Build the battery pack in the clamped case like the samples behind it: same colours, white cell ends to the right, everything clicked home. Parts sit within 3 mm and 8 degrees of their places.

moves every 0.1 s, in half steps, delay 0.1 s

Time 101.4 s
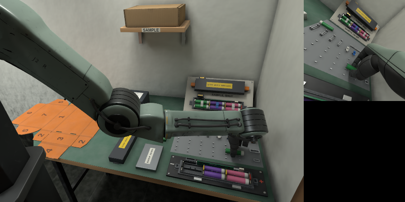C531 R569640386502600503539496592004t519539649i521572650m508553589r487548579e476568352

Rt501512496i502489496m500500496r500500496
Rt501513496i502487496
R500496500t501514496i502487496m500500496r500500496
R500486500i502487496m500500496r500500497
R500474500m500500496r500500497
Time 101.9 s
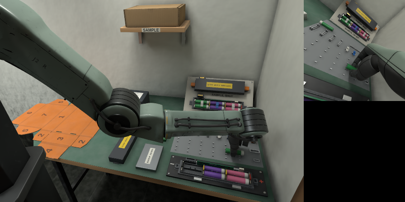C531 R569638386502600503539496592003t519540649i522571650m508553584r487548574e476568352

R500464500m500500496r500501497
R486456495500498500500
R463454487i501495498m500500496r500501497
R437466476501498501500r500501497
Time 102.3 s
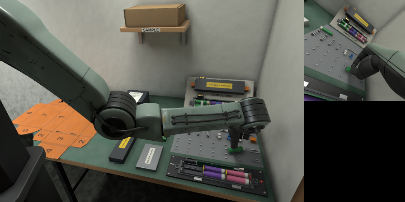C531 R566629385503600503539496592000t520548646i523563648m508553580r487549571e471572351

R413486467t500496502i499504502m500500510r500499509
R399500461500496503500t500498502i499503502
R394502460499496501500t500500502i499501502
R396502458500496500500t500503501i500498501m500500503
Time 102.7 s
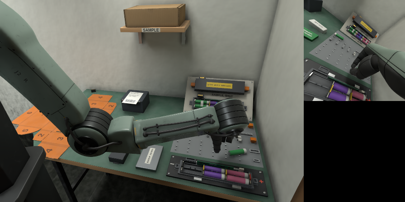C531 R545627376503600503537496593000t520546648i522566650m508553589r487548579e452582349

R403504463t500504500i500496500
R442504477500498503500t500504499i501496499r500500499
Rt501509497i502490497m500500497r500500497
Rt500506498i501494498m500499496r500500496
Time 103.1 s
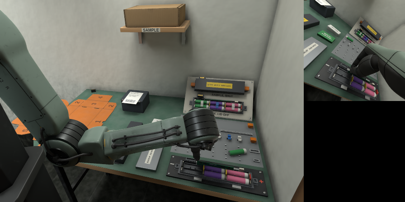C531 R532627371503600504535496593000t520549649i523564650m508552589r487549579e440586348

Rt500504499i500496499r500500496
Rm500500496r500500497
Rt500503499r500501497
R511498505500496497500t500500499i500499499r500500499
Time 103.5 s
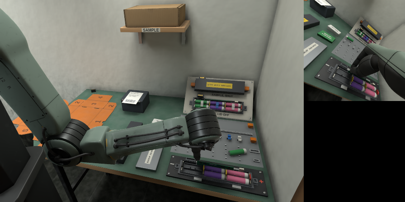C531 R532627371502600503535496594000t519548649i522564651m508552584r487549574e441586348

R531500511500490494500t500492500i499508500m500500503r500500503
R558502520498484493500t500485500i498516500m500500506r500499506
R583500529497476489500t500485500i498516500
R593498533497472486500
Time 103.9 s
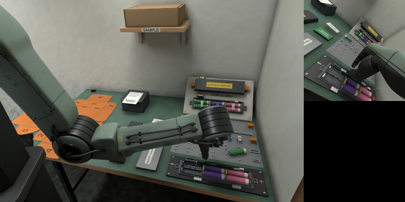C531 R544628376508600503523496597009t519536649i521576650m508552589r487548579e453582348

R593498533498472484500
R587498531500474486500
R577500527498476487500
R570502523498480487500
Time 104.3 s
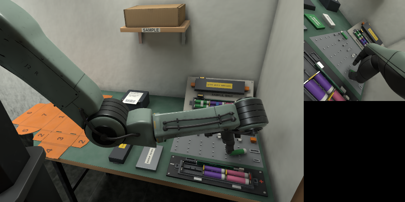C531 R564628383516599504502496600015t519532648i520580650m508552589r487548579e473570350

R554516519498484490500
R537532513500488494500
R519528507501494496500
R506514500
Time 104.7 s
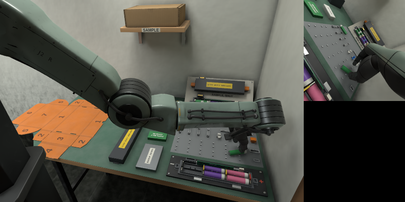C531 R573633386520598505492496600015t519531648i520580650m508552589r487548579e485560352

hold
hold
R500500500
hold
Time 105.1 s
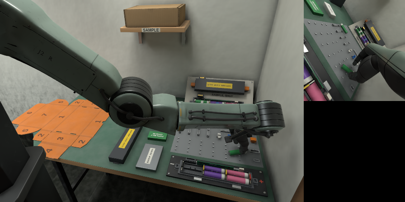C531 R573633386521598506492496600015t519531648i520580650m508552589r487548579e485560351

hold
R493506499t500501500
R487514496500502500500
R490518496
